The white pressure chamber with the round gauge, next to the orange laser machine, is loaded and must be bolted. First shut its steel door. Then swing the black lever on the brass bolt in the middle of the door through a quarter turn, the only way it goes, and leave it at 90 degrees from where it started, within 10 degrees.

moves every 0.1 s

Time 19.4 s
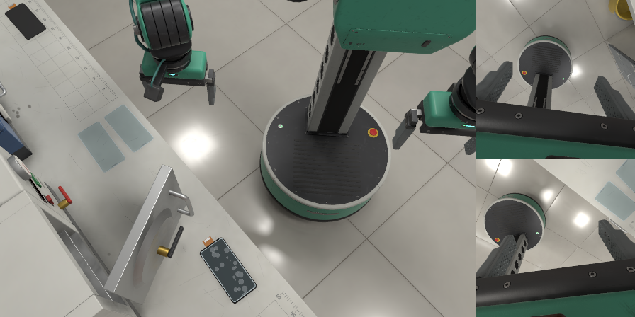C566 R469680365500600500400500508110e449607455 L580656326501600500400501509110e671616339

R501499501500500500460 L501499501
R507498494499500502460
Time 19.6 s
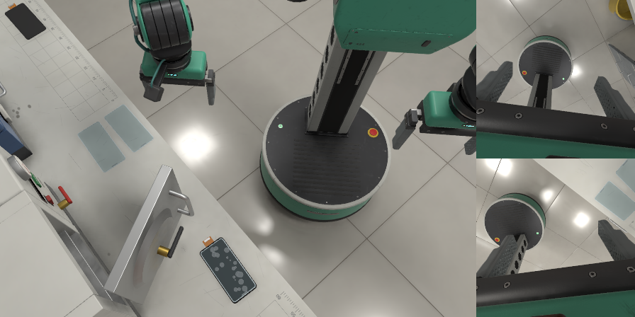C566 R469680365500600500400500508098e449607455 L580656326501600500400501509110e671616339

R516497483498501506460
R524497470497501509473
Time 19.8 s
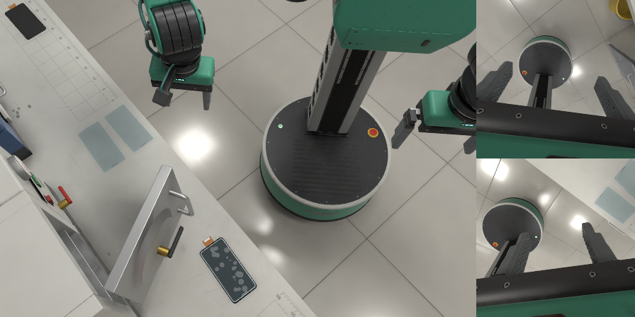C566 R473680361494600498401494509061e450605451 L580656326501600500400501509110e671616339

R529497461496501512500e523465447 L503500500
R531498455495501514500e526468439
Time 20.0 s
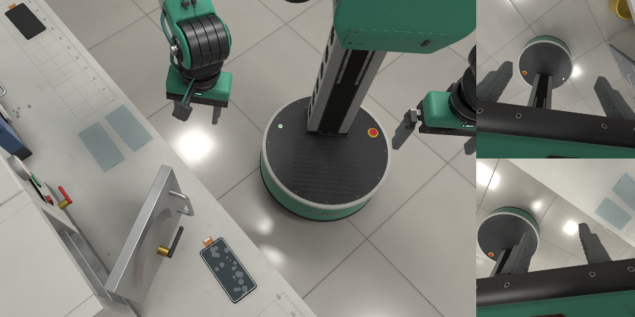C566 R479680351485599496402485510060e454598440 L580656325501600500400501509110e671616339

R531500454495501515500e521483435
R527504453494501515500e516497433
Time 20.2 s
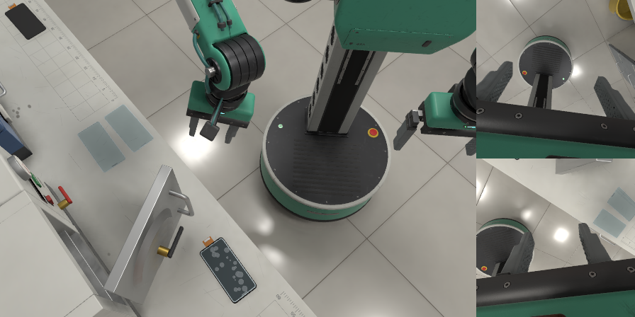C566 R485680341474596493404475512060e459593426 L581656325501600500400501509110e671616338

R522507451493502516500e517504432
R517511450492502517500e518510432
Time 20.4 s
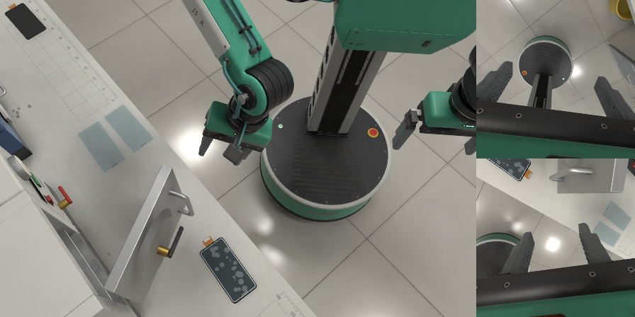C566 R489682330462592489408464515060e463593412 L580656326501600500400501509110e671616339

R512514452492501517500e518517435
R506517454492501518500e515524439
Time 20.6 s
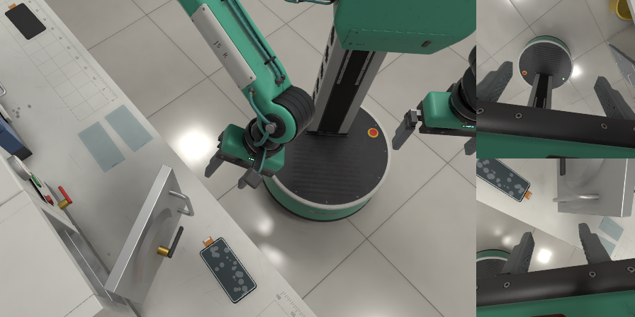C566 R491686320451586485413453517060e466596399 L580656325501600500400501509110e670616339

R500520456492501518500e512532443
R494522460493501517500e508537450 L501499502
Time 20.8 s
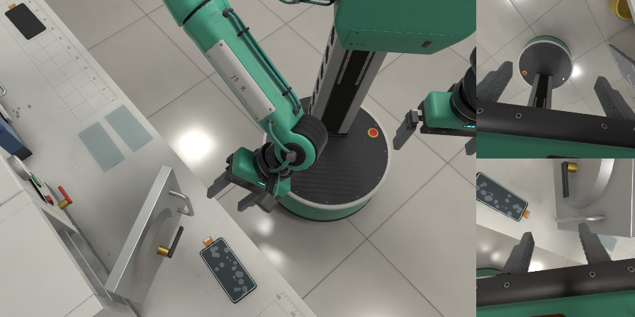C566 R490690311440578482420443521060e469602387 L580656325501600500400501509110e671616339

R489522467493501515500e505538460
R488518477494501512500e501533472
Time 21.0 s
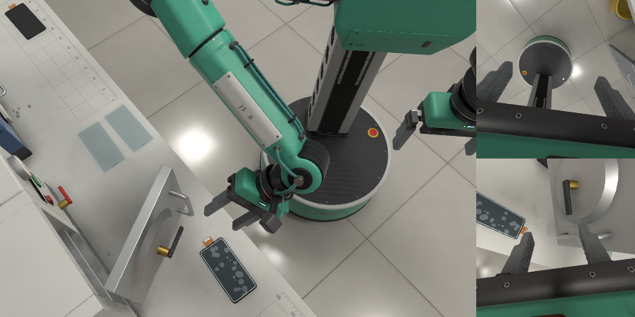C566 R488695304432571479426437524060e470610378 L580657325501600500400501509110e671616339

R490513485496500509500e501524481
R494506492497500505500
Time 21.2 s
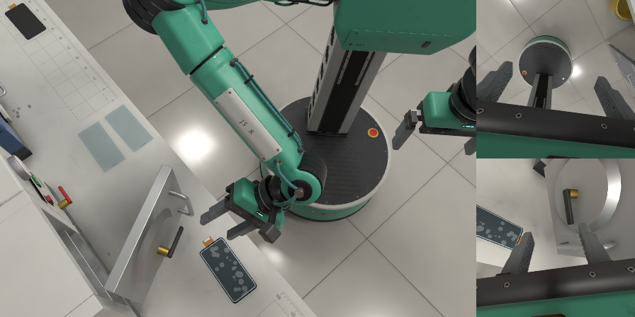C566 R486698301429566478430433525060e469615374 L580656326501600500400501509110e671616339

hold
hold
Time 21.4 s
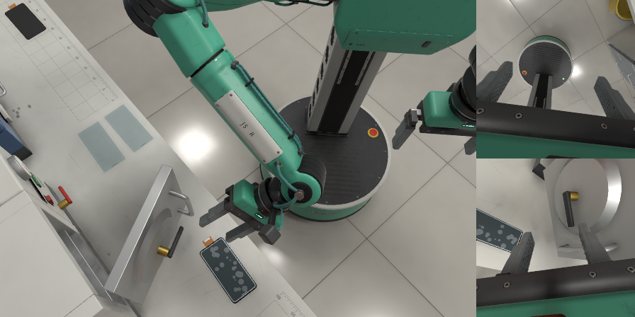C566 R485698301428566477430433526060e470616373 L580656326501600500400501509110e671616339

hold
hold
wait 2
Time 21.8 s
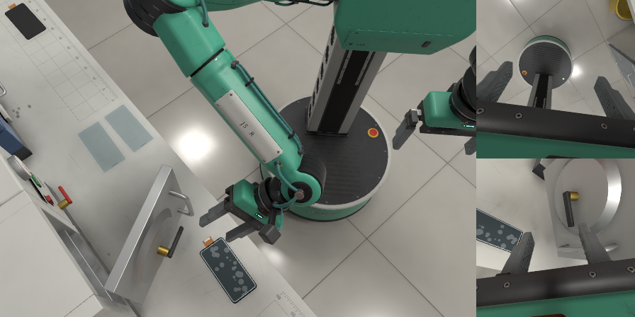C566 R485698301428566477430433526060e470616374 L580656326501600500400501509110e671616339

R501498502
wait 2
R499500501500500501480
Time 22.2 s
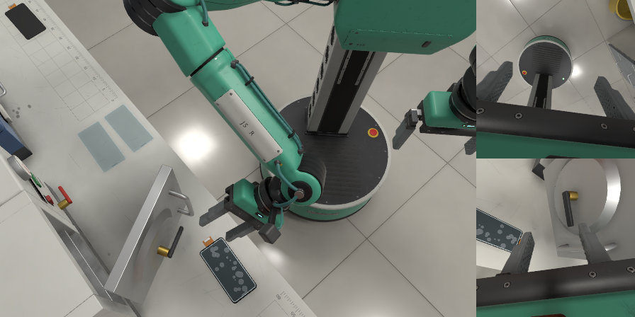C566 R485698301428566477430433526060e470616374 L580656326501600500400501509110e671616339

R485506499500499502500
R469514497501498503500
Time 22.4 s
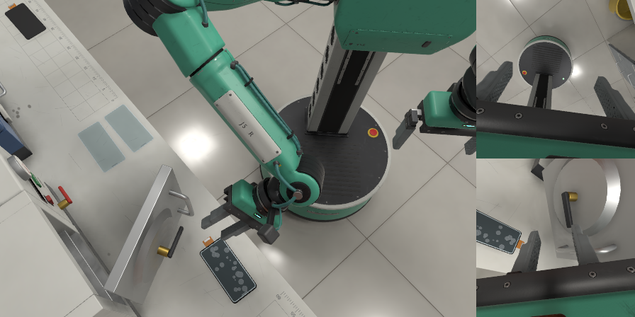C566 R483699301427565477431432526040e469617374 L580656326501600500400501509110e671616339

R460519496501497503500
R462519495500496503500
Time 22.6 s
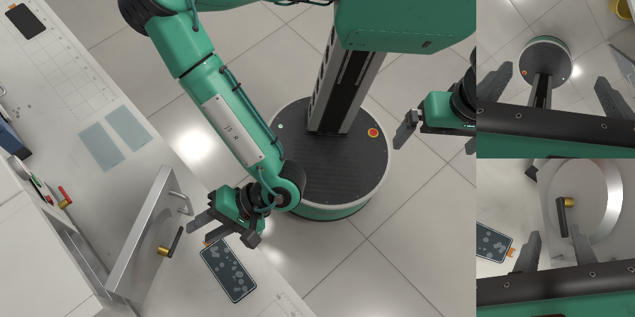C566 R474703300426563476432430524040e466619376 L580656326501600500400501509110e671616339

R469517496500496503500
R476512499501496504500
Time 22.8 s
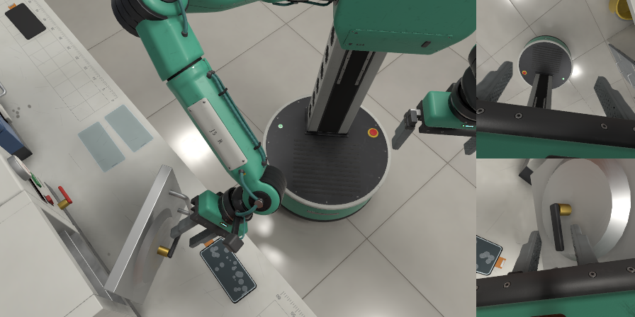C566 R467708299426562474433429522040e463622377 L580656326501600500400501509110e671616339

R477506506502493508500
R473502513502490512500
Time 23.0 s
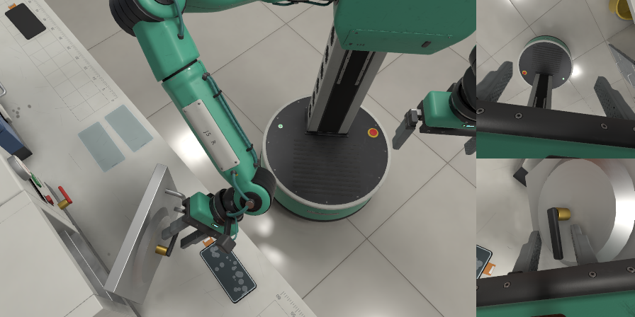C566 R462709299424558472436425517040e462622378 L580656326501600500400501509110e671616339

R469501514502488513500e486505514
R468501513503488514500
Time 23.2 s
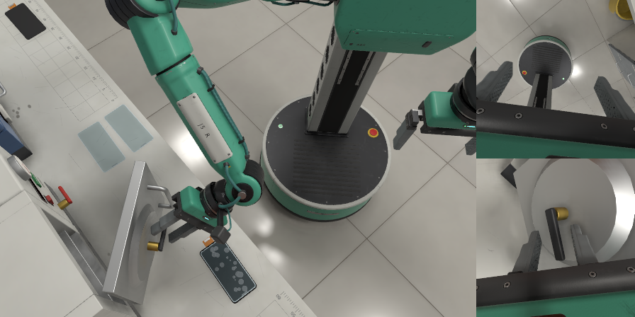C566 R456710302421551466442419511040e458623382 L580656326501600500400501509110e671616339

R467500510503488514500
R468498507502488514500
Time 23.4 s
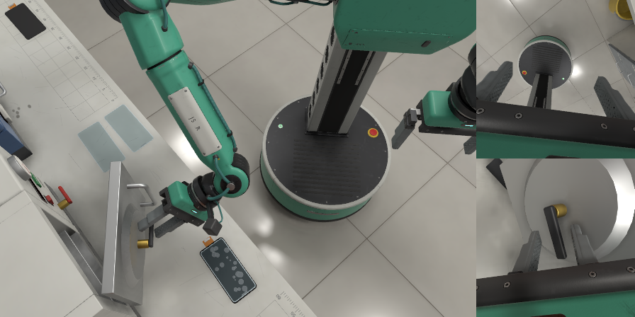C566 R448710304420544460450413504040e455623386 L580656326501600500400501509110e671616339

R469498503502488513500
R471498501502489512500
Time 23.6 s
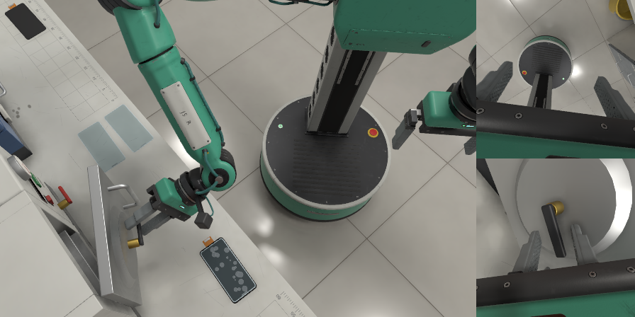C566 R441710305420537453459409498040e453623389 L580656326501600500400501509110e671616339

R473498498502490511500
R475498497502491511500
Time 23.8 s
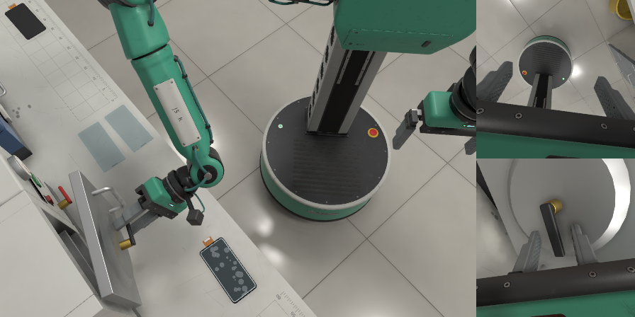C566 R435710305421531447467406494040e451624391 L580656326501600500400501509110e671616339

R479498496502493509500
R483498496502493508500
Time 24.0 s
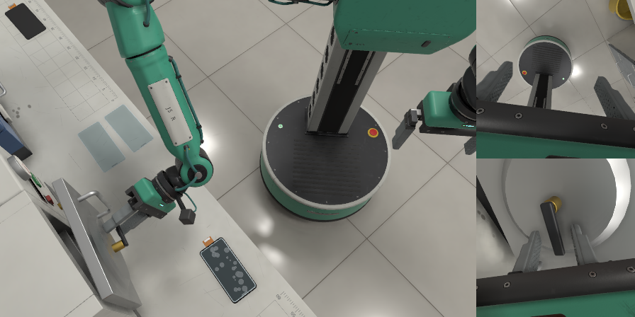C566 R430710304422527443474404490040e451625392 L580656326501600500400501509110e671616339

R486497496501494507500
R488498497501495505500
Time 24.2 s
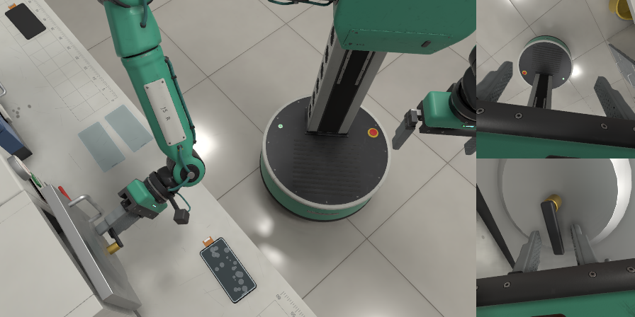C566 R427710303423524440480403488040e450625393 L580656326501600500400501509110e671616339

R491498497500497504500
R494498498500498503500
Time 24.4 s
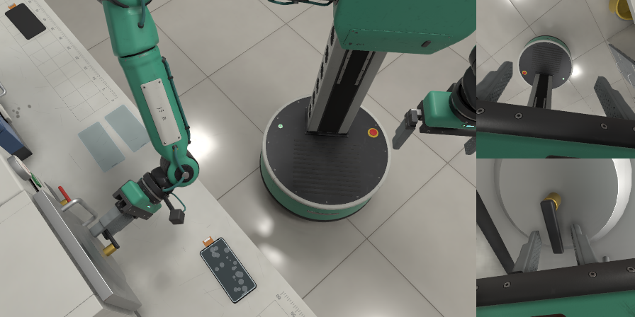C566 R424710302424522438483402487040e449626393 L580656326501600500400501509110e671616339

R498498499
R498498499500499501500
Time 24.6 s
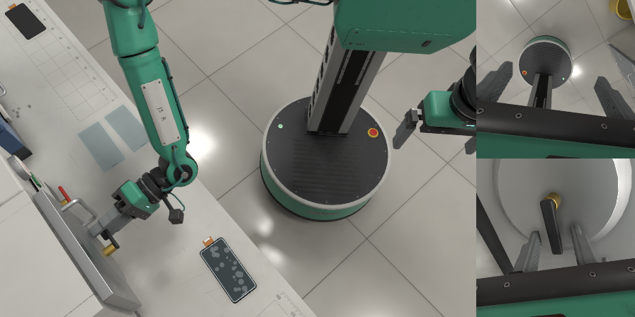C566 R424710302425521437484402487040e449626393 L580656326501600500400501509110e671616339

hold
hold
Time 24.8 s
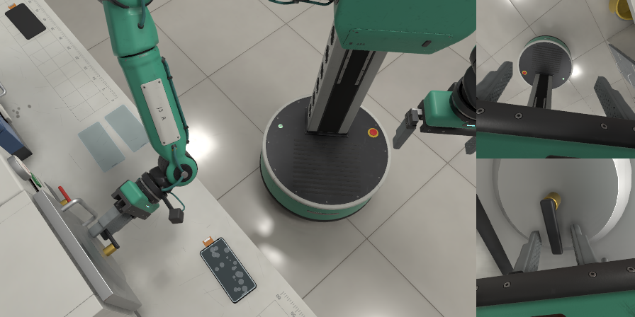C566 R424710302425520437485402487040e449626393 L580656326501600500400501509110e671616339

R501497501500501500488
R503496502500501499460
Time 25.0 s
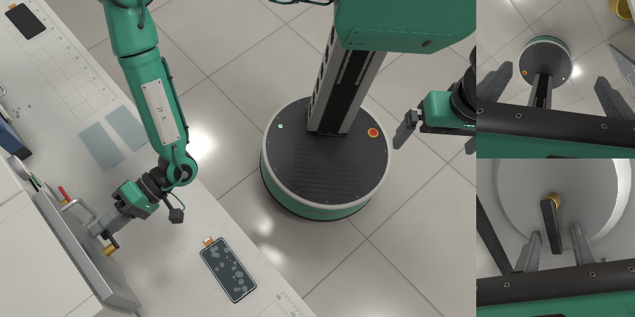C566 R424710302425520437485402487028e449626393 L580656326501600500400501509110e671616339

hold
R503497502500500500500
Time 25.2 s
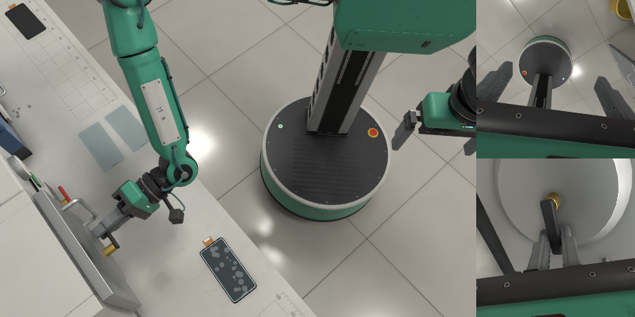C566 R424710302425521437484402486015e449626394 L580657325501600500400501509110e671616339

hold
R503496502500500501500
